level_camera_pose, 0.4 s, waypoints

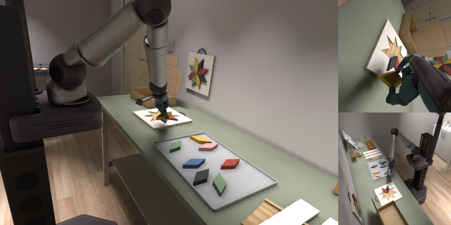R 9 385 972, 44 88 16, -35 0 94, 23, tips 17 21 107, 17 72 107, 6 45 62, -10 43 56, -22 42 50. Base. Camera 465, 3 35 94, 100 -8 0
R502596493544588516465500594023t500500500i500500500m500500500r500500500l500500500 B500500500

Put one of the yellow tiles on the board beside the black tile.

R491602519541588523451499587008t501512497i501489496r500501500l501500500 B499500500
